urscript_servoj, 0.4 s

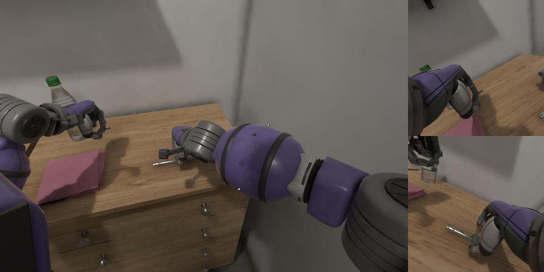R joints 107 -14 -99 64 -134 35 -121, 498 328 31, 1 30 -95, 69 68 22, 14, tips 17 27 106, 17 68 107, 6 44 74, -10 40 66. L joints 8 41 47 127 39 -73 34, 409 500 111, 35 -2 -94, -75 -60 -27, 0, tips 18 -39 106, 19 -51 108, 6 -43 68, -10 -41 60. Torso joints 364. Camera 179 43 453, 66 39 -64, 51 -86 0
servoj([1.8617, -0.2522, -1.7256, 1.1246, -2.3321, 0.6186, -2.1169]) # right
rq_move(218) # right
set_thumb([0.017, 0.027, 0.106]) # right
set_index([0.017, 0.068, 0.107]) # right
set_middle([0.006, 0.044, 0.074]) # right
set_ring([-0.010, 0.040, 0.066]) # right
servoj([0.1429, 0.7091, 0.8260, 2.2155, 0.6749, -1.2722, 0.5996]) # left
rq_move(255) # left
set_thumb([0.018, -0.039, 0.106]) # left
set_index([0.019, -0.051, 0.108]) # left
set_middle([0.006, -0.043, 0.068]) # left
set_ring([-0.010, -0.041, 0.060]) # left
set_torso([0.364])

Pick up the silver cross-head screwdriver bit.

servoj([1.7891, -0.2651, -1.6921, 1.1015, -2.3978, 0.6299, -2.1383]) # right
set_thumb([0.017, 0.027, 0.105]) # right
set_thumb([0.018, -0.041, 0.105]) # left
set_index([0.020, -0.049, 0.107]) # left
